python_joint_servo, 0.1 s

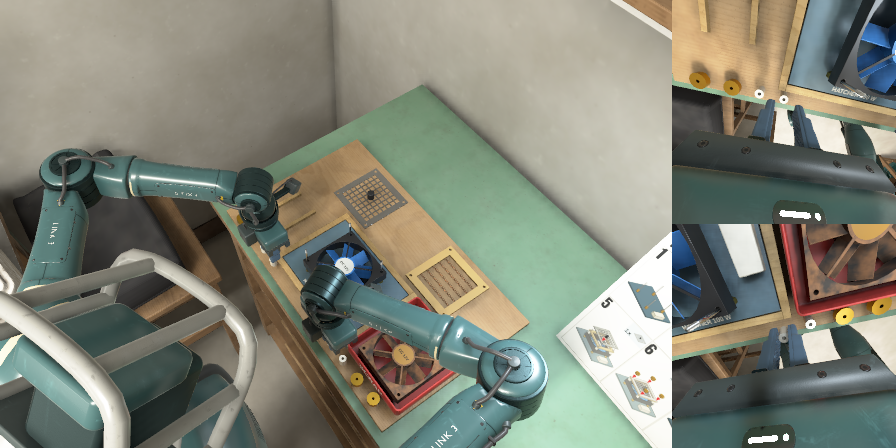R joints 91 23 -101 115 -94 80 117, 355 -40 850, 0 -1 -100, -43 -90 1, 13. L joints 90 41 -96 105 -92 84 39, 448 159 871, 1 0 -100, -42 -91 -1, 26. Torso joints 337. Base. Camera 39 -272 1854, 45 30 -84, 51 -86 -3
right.servo_j([1.584, 0.407, -1.764, 1.999, -1.636, 1.402, 2.036])
right.gripper.move(0.013)
left.servo_j([1.570, 0.718, -1.674, 1.832, -1.608, 1.466, 0.685])
left.gripper.move(0.026)
torso.move(0.337)
base.move(0.000, 0.000, 0.000)

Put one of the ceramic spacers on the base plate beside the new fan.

right.servo_j([1.686, 0.416, -1.698, 2.000, -1.506, 1.462, 2.013])
right.gripper.move(0.000)
left.servo_j([1.584, 0.717, -1.680, 1.833, -1.598, 1.466, 0.685])
torso.move(0.334)
